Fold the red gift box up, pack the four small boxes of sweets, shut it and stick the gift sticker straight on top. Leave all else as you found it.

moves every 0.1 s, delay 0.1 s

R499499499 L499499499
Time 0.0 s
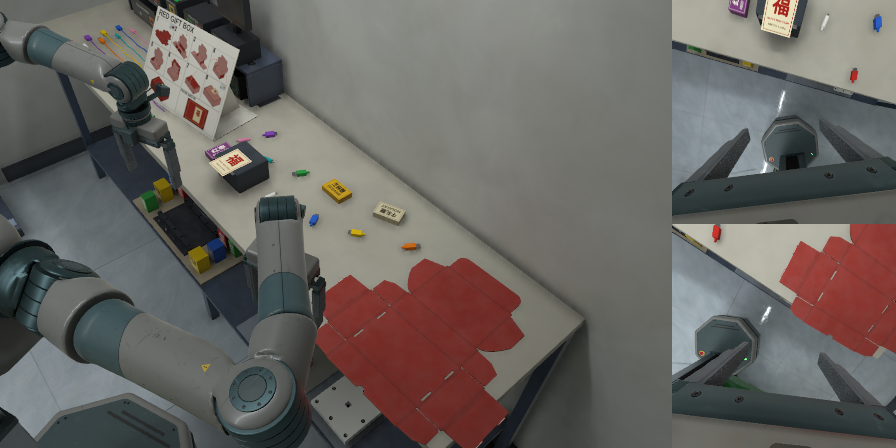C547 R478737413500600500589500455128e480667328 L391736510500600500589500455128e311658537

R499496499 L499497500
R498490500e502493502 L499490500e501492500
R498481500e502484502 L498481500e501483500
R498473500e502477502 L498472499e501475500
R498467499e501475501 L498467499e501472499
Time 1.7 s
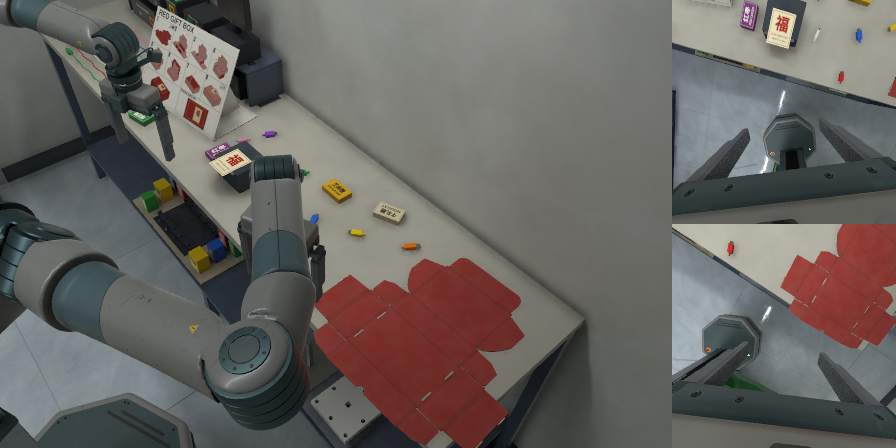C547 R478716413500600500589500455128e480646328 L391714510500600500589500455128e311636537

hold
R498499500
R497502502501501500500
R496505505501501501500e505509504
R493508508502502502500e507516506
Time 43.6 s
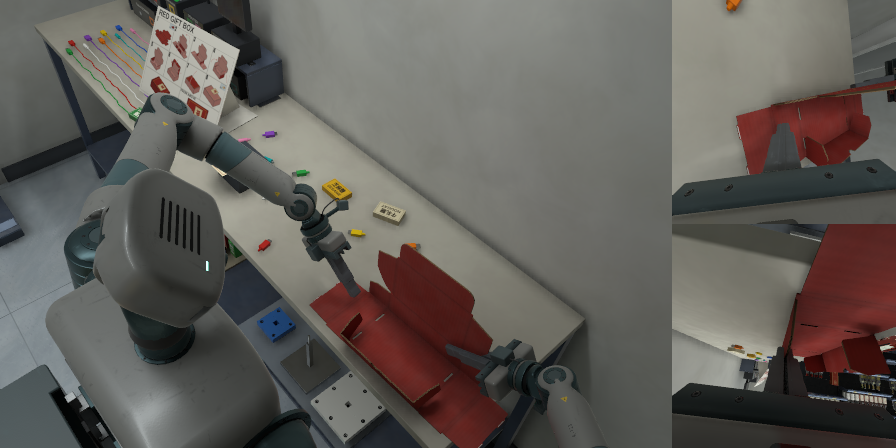C547 R566775416442550564426500432003e594710294 L516779457550580466551441437000e411680491

L534499522509496495500
L530499502
L522499483502499499500
L511499471
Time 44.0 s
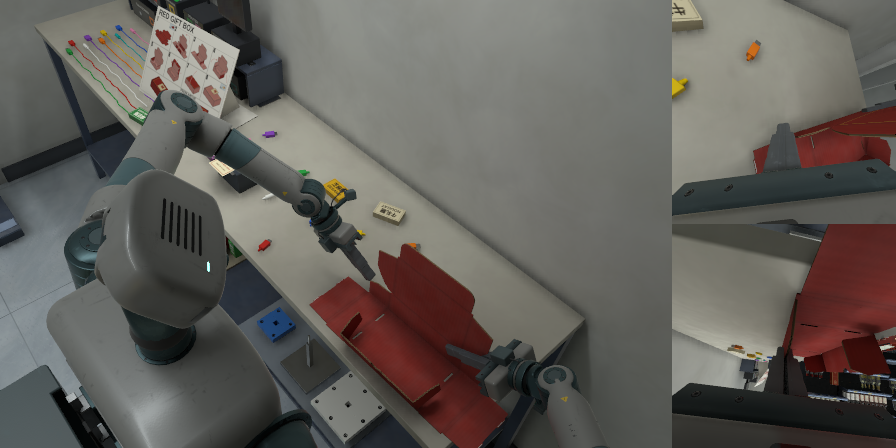C547 R566775416442550564426500432003e594710294 L526780468556580478550446433000e418678491

L496499467
L486499465
L482500465
L487500463
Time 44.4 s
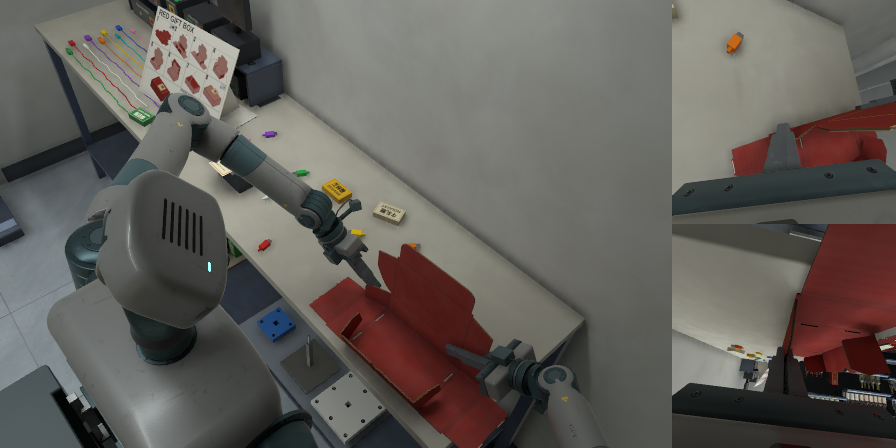C547 R566775416442550564426500432003e594710294 L527780458557580479551447432000e419680491

L496500462
L507500462
L517500466
L524500473e531510496
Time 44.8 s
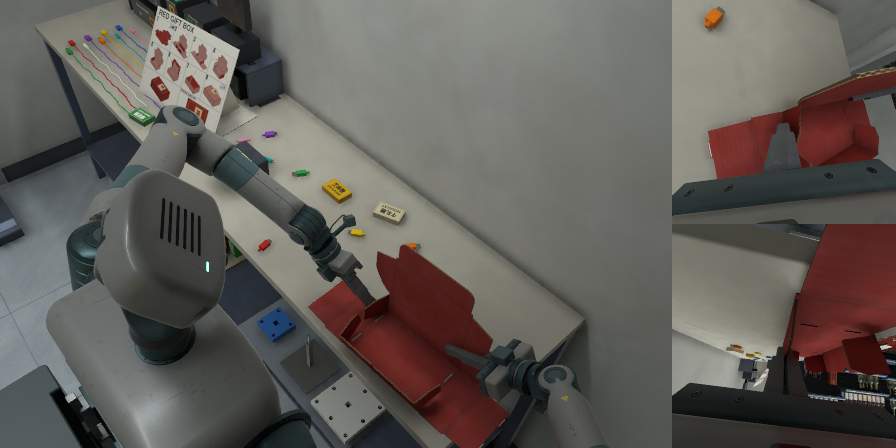C547 R566775416441550563427500432003e594710294 L525780445557580479551447432000e417688490

L528499481e534505496
L528499489e533501496
L526499497e527499497
L520499501e522498497
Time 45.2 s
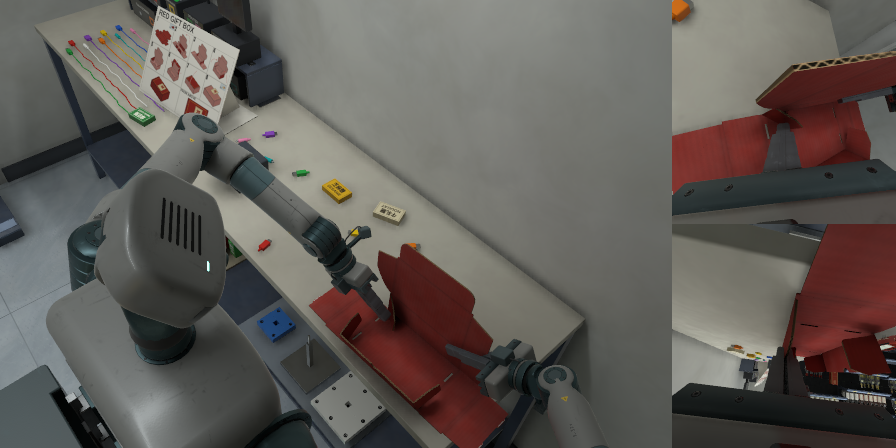C547 R566775416441550564426500432003e594710294 L534780438556580479551446432000e428691489

L512499502e513499498
L500499501
L485499500
L470499504
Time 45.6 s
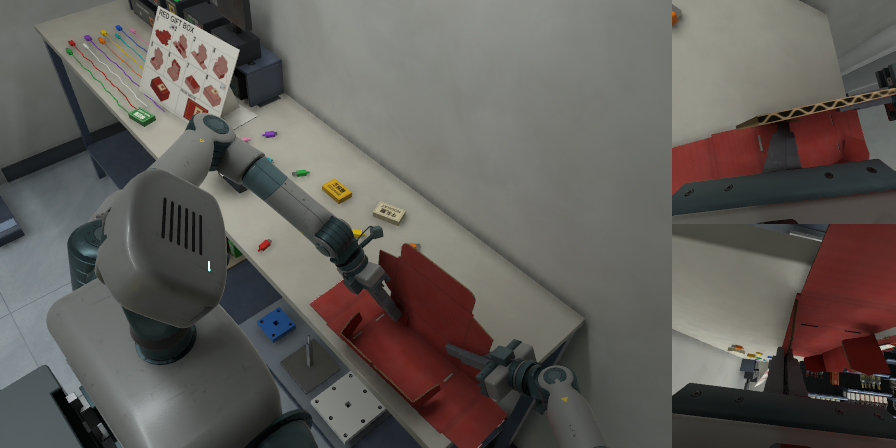C547 R566775416442550564426500433003e594710294 L539780438556580479550446432000e432690488

L456498514499498501500
L450498522496493503500
L452499523489484509500
L458500520483475513500
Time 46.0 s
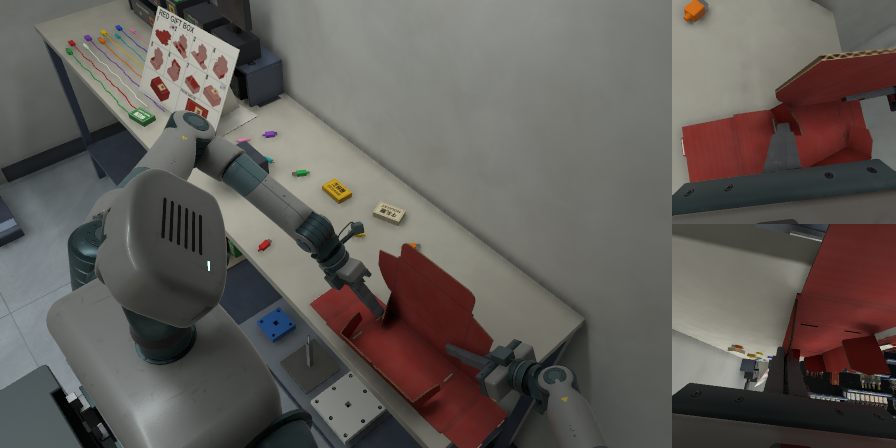C547 R566775416442550564426500433003e594710294 L524779444556580480555446436000e415688490

L464500517478468517500e475491501
L466500516477465518540e477490501
L467499515476464519540e479492500
L467500515476464519540e480491500
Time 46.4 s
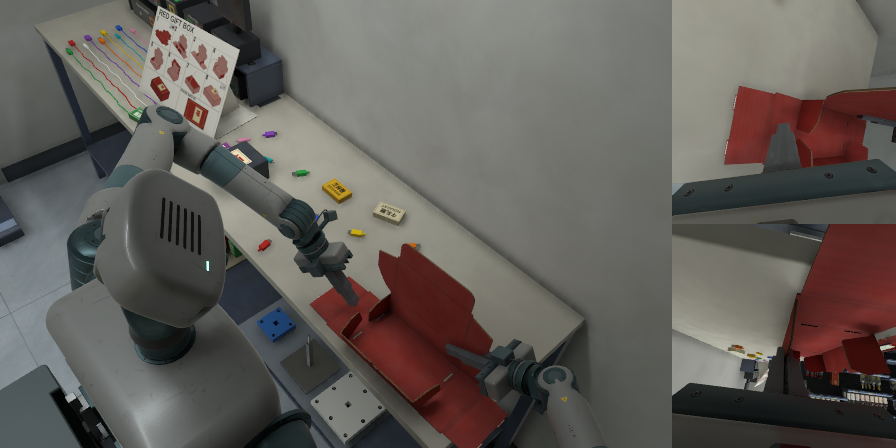C547 R566775416442550564426500433003e594710294 L512780450548585478582448477021e406685490

L467500514476464519540
L467500515477464519540
L467500515477464519530
L468500514477465518500
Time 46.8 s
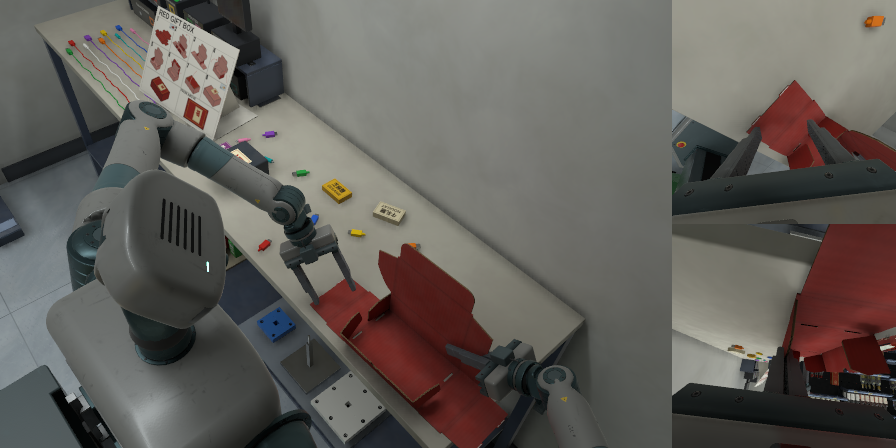C547 R566775416442550564426500433003e594710294 L501780455540588473591465522085e400683490

L470500513478467517500
L475500511482473514500
L484500506489483509500
hold
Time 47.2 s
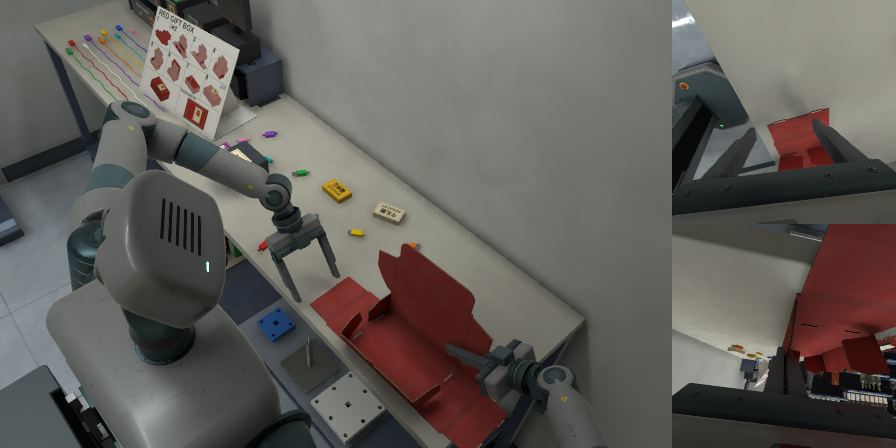C547 R566775416442550564426500433003e594710294 L490780460534587464576497565104e391682488

hold
hold
hold
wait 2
L500498499
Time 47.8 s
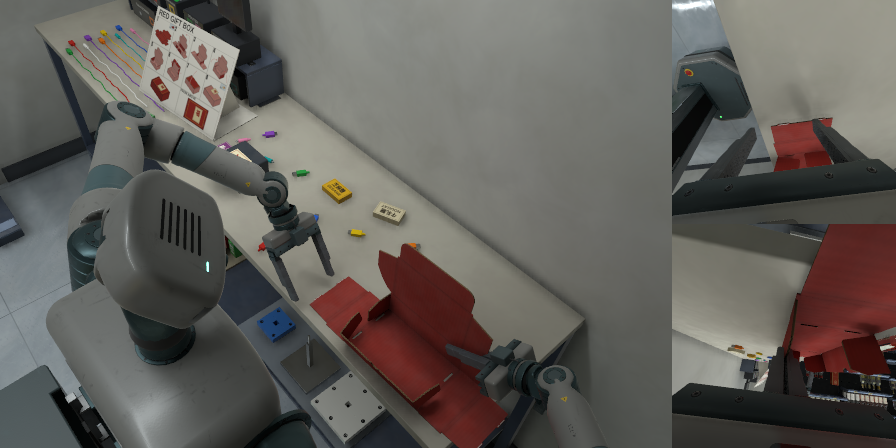C547 R566775416442550564426500433003e594710294 L489780460534587463574500567104e391682488

hold
hold
hold
R501499498503500503500 L502511500
R502496497506500505500 L504520499500501500500
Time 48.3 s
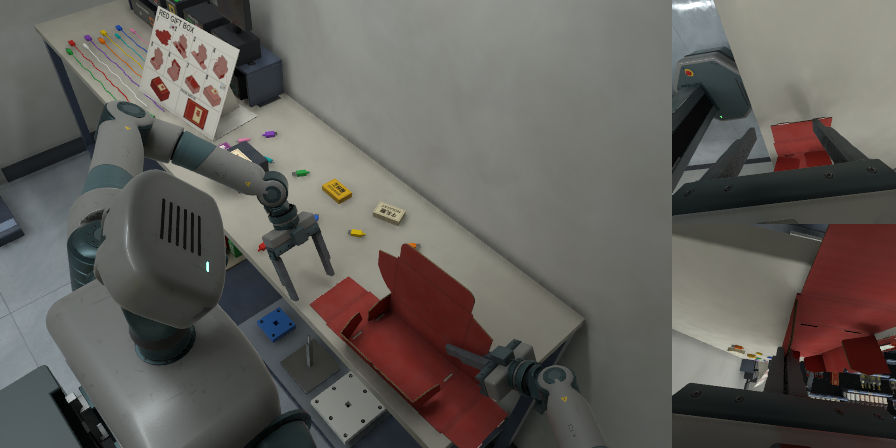C547 R566775416442550564426500433003e594711294 L489781461534587463574500567104e391683488

R502496497506500505500 L508519493499501499500
L512507487498501497500e512507501
L513493483498499493500e503502500
L512484483498498490500
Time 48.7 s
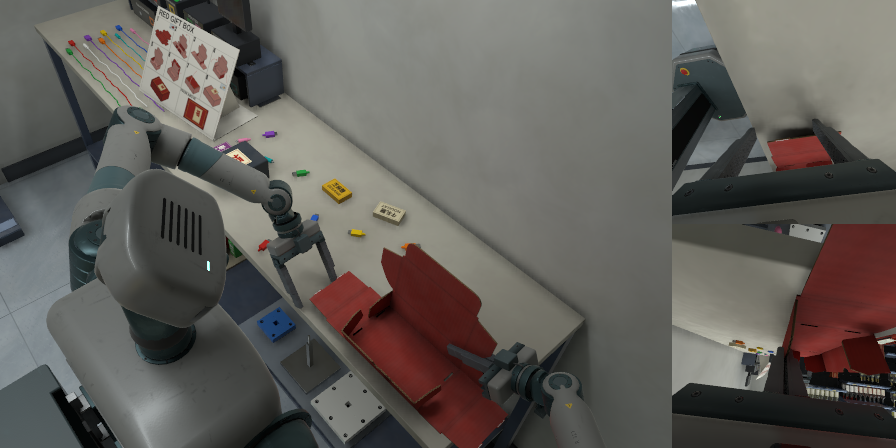C547 R567774415440545566426500433003e593713292 L492785458535585461574500567104e394686488

R498500502501500500500 L513478479500497487500
R496500503500501499500 L514476475501497486500
R495501504498501498500 L515477470502496487500
R496503503497501497500 L516479468503495488500
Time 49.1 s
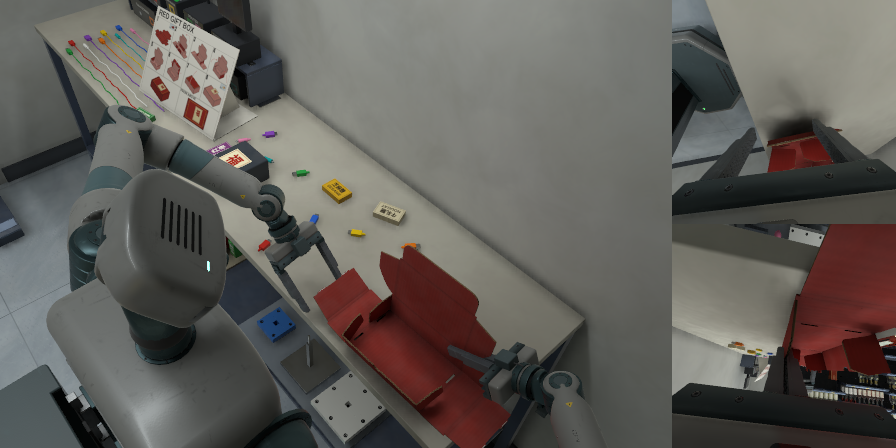C547 R567774415440547565427500432003e593712293 L497778451550579465570487571104e389685487

R498503503 L515484468505494491500
L514489471507494493500e499525494
L514493471509493497500e505535493
L515495472513490502500e520544493
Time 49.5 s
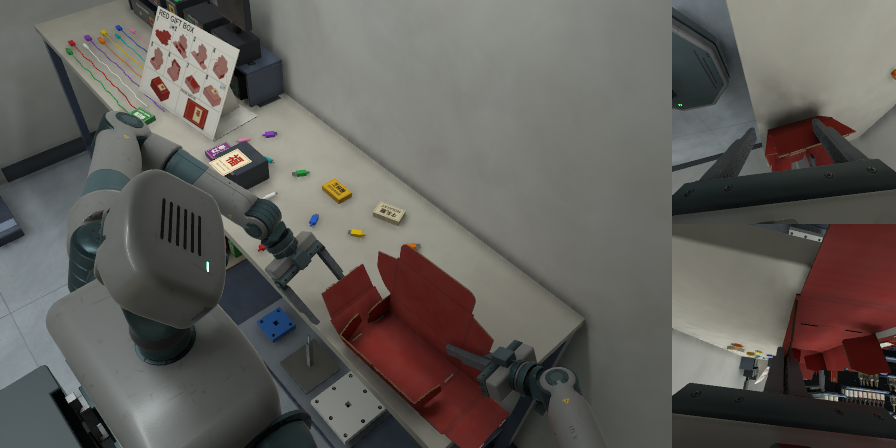C547 R566775416440548564427500432003e594711294 L502774442558576473564478574104e388688486

L518494473516488507500
L522493476517487511500
L527492482516489514500
L534493492515492516500
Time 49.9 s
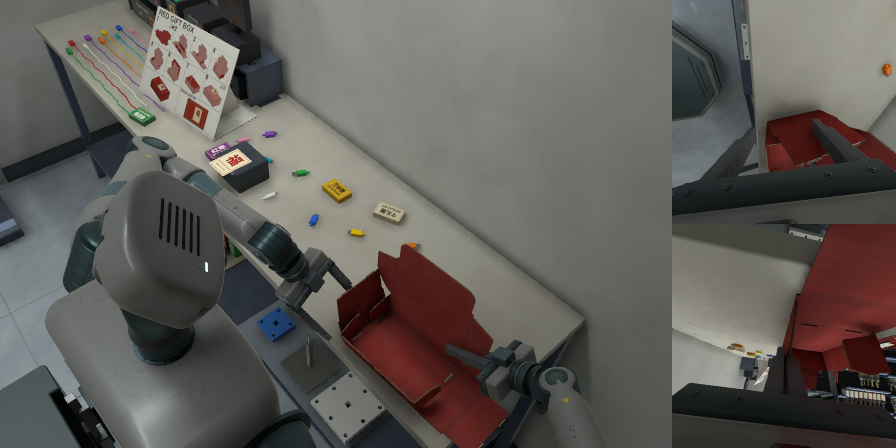C547 R566775416441549564427500432003e594711294 L509772432552586497555469578104e407705485

L537495498514495517500
L532498495513499519500
L524501489512504520500
L517503484509511521500
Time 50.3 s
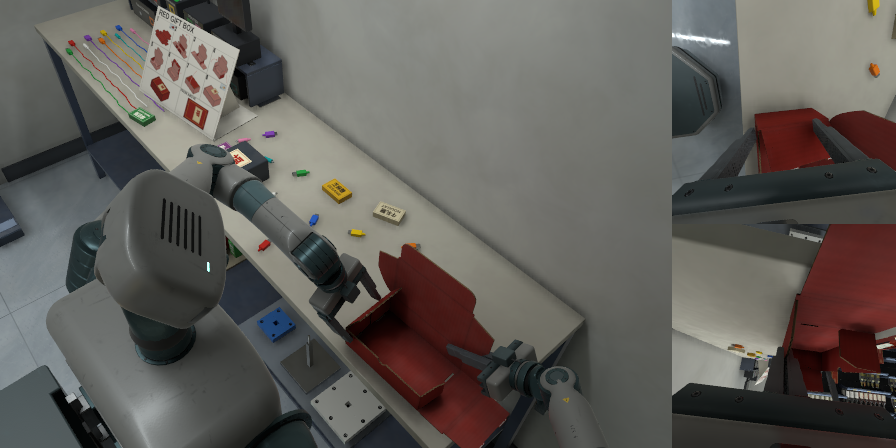C547 R567775416441549564426500432003e594711294 L519771431535593511557469576104e431706483

L509504483506521521500
R497502500 L495504485500536520500
L483503491496549519500
L479501501494557518500
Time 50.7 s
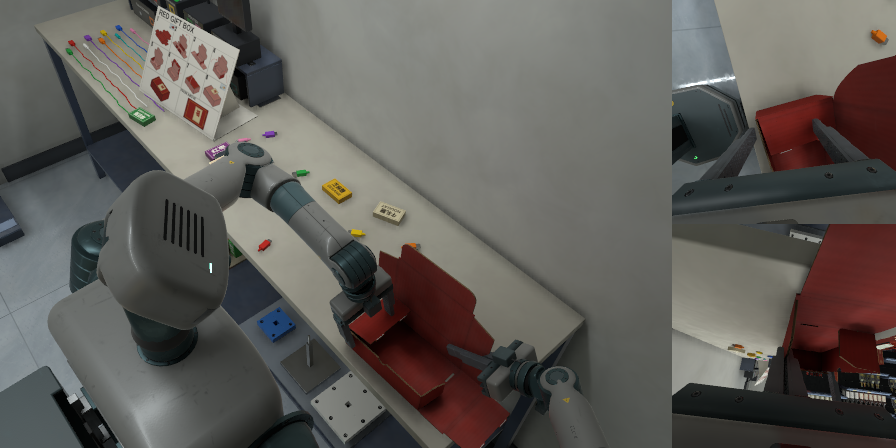C547 R567775416441549564426500432003e594711294 L522772425515598510582482554104e453702479

L484499510496560515500
L497500517498561511500e505472506
L509501520499561507476
L519502519500560503500
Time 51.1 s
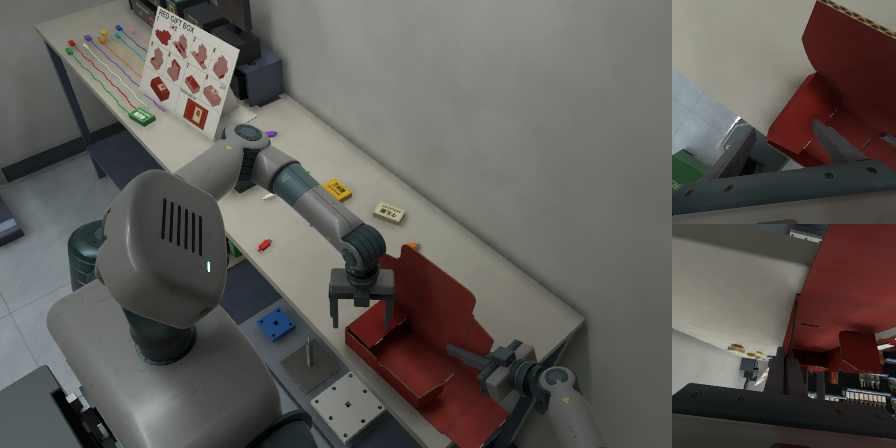C547 R567775416441549564426500432003e594711294 L518772429502600501599498486101e452692482

L520504514500556501465
L516509510500543500500
L508516507501529500493
L503526505501515500500
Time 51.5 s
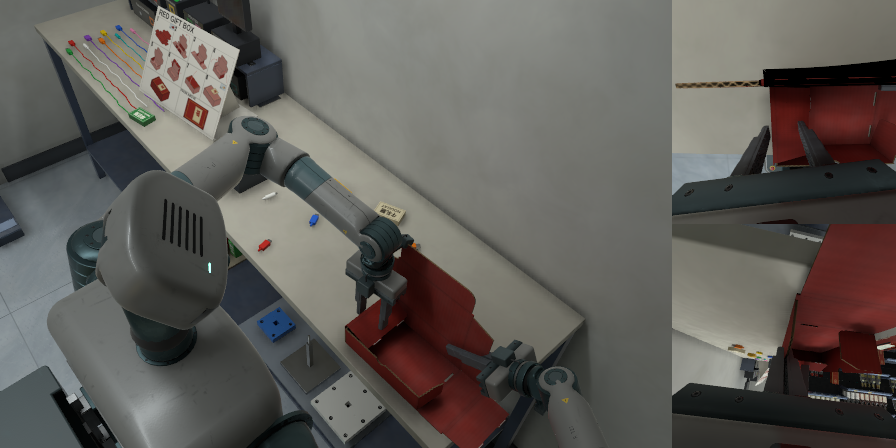C547 R567775416442549564426500433003e594711294 L525775434500600499571499429046e457687482

L499533504501506500489
L496530504
L495521504500500500484
L494510506
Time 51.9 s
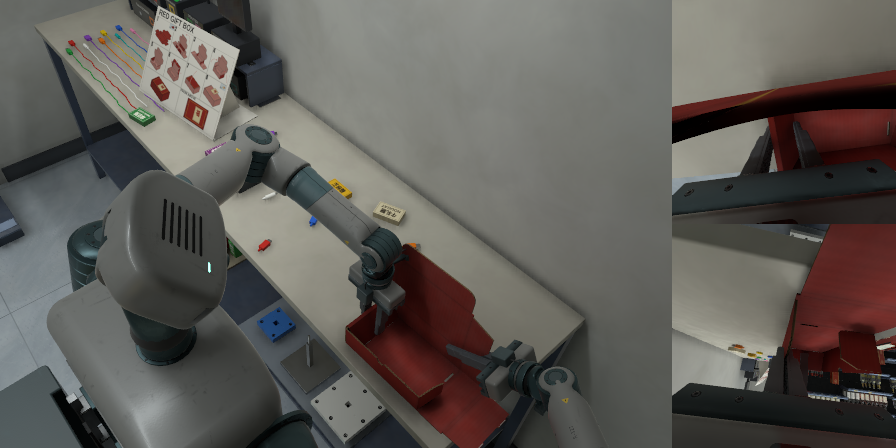C547 R567775416442550564426500433003e594711294 L524784435500600500567501426028e457691481

L494507505500500500490
L494507505501500500490
L495507504501500501490
L495507504502500501490
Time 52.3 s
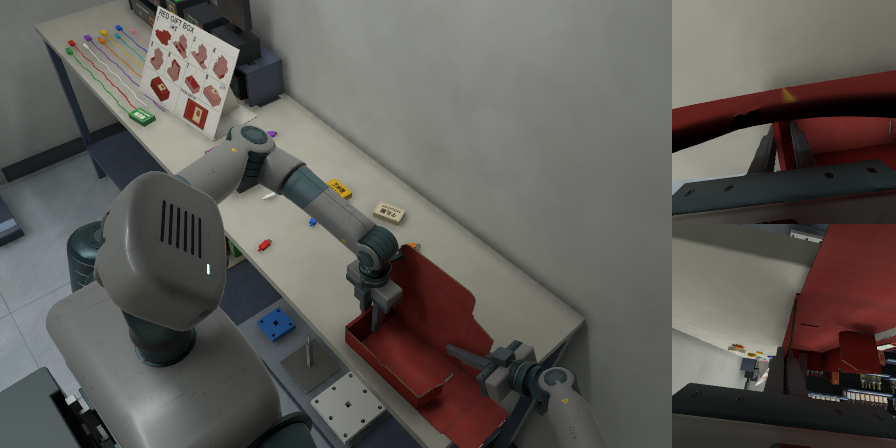C547 R567775416442550564426501433003e594711294 L524784436501600498567498425024e455692481

L495507503502500502490
hold
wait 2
L496504502
L496502502
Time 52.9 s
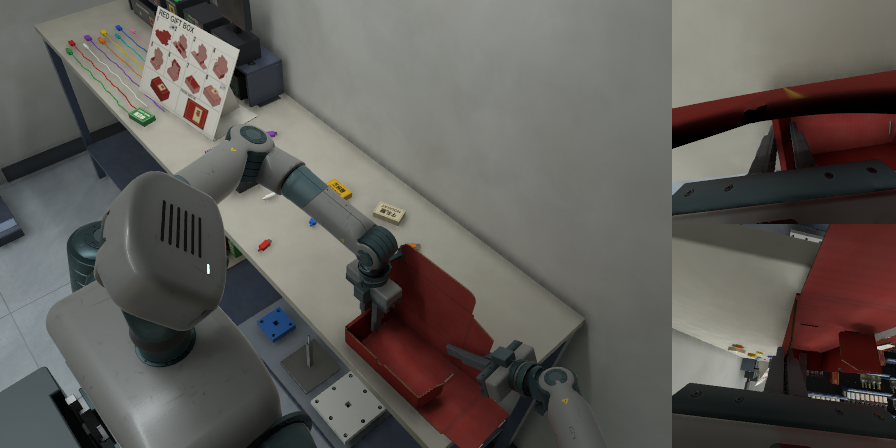C547 R567775416442550564426500433003e594711294 L524784436502600498567498425022e454692482

L496500503
L496499503
hold
L496499502502500501490
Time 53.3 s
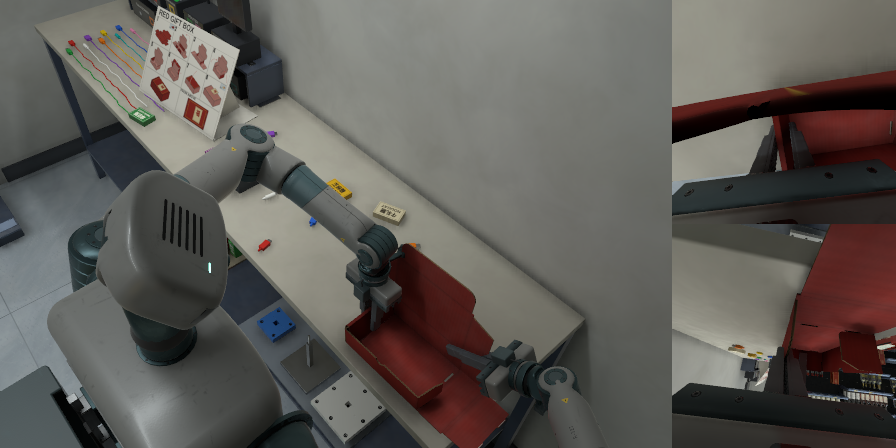C547 R567775416442550564426500433003e594711294 L523784436501600498567498425020e454692482

L497499501502500501490
L497499501502500501490
L498499500502500501492
hold
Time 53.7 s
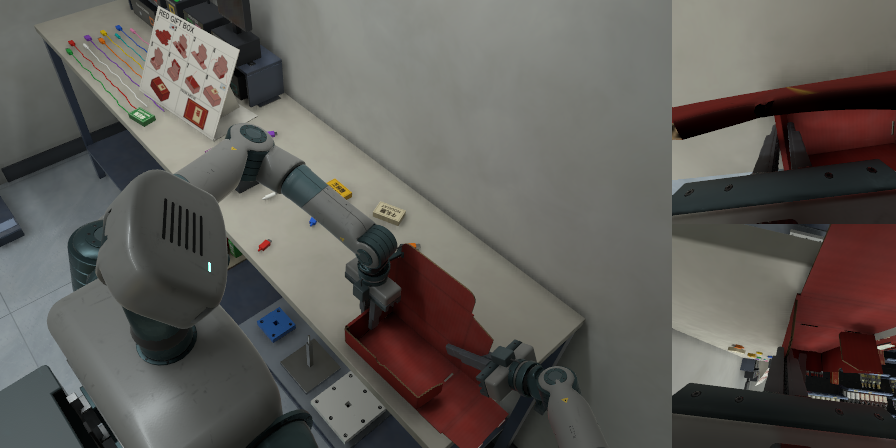C547 R567775416442550564426500433003e594711294 L523783437501600499567499426014e454692482

hold
hold
hold
R499501500500500499519
R500498498
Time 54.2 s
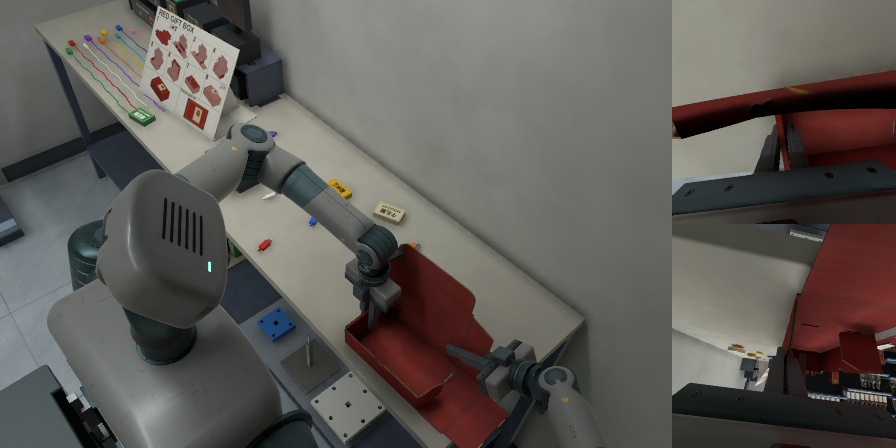C547 R567775416441550564426500433004e594711294 L523783437500600500567500426012e455691482

R505490490500499500500 L499500500500500500490
R512482479499497499500 L499500500500500500495
R521478469496497497500 L499500500500500500495
R529479464493498493500
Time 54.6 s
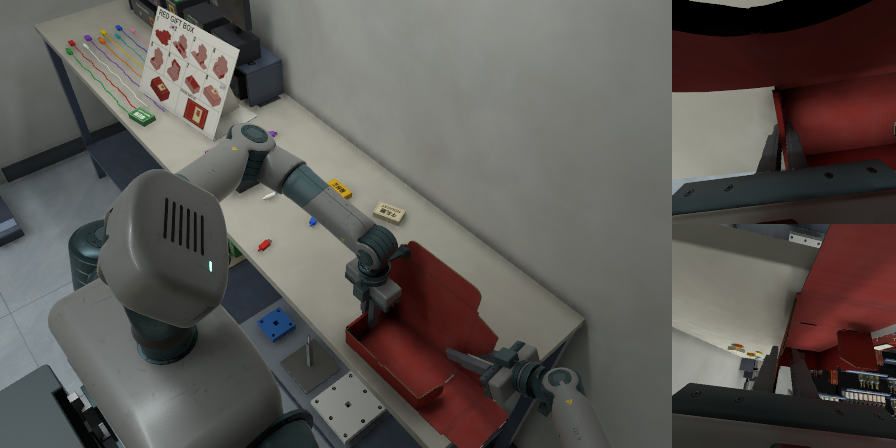C547 R568773413441550563427500432022e595709291 L523783437500600500567500425009e454691482

R535485463489499489500e512460483
R538494467486500486492
R537504480484500485500 L499501500
R533515494484500486479
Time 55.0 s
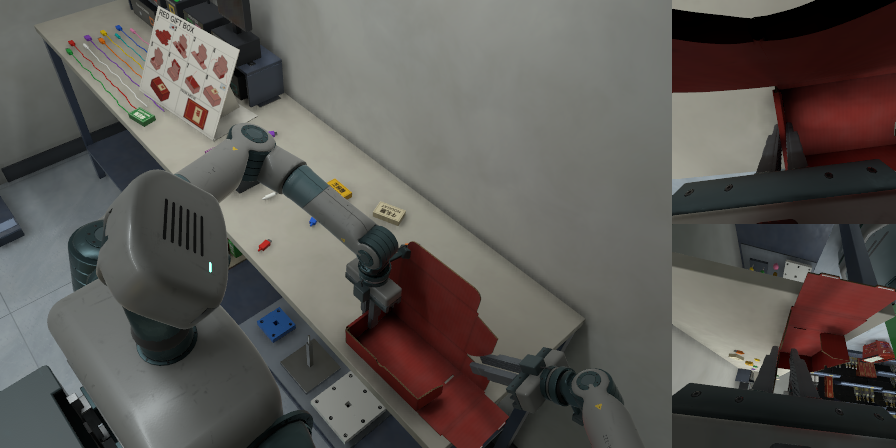C547 R582768400448565555428501431013e599694285 L523783437500600500567500425009e455691482

R521523505486500487500
R506528509488500489500
R489526508492500492500
R477520504
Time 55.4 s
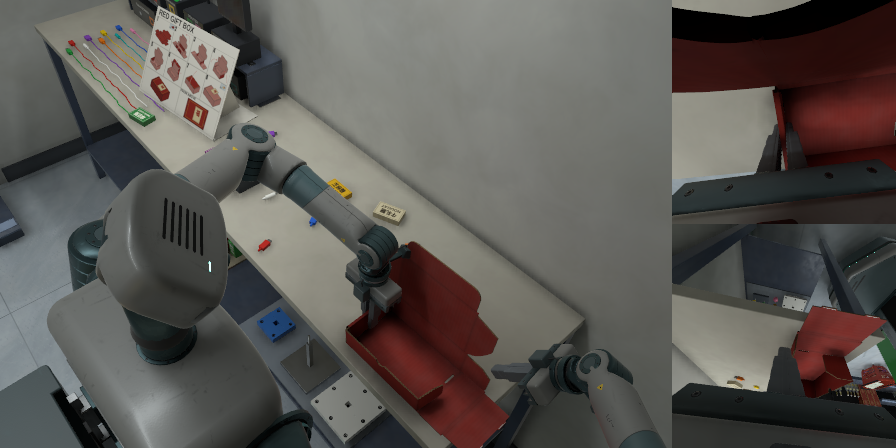C547 R588774401457579544428500431000e601691293 L523783437500600500567500425009e455691482

R471511496500500499500
R468504488502500501500
R466500486504500504500e499503484
R463500490506500506500
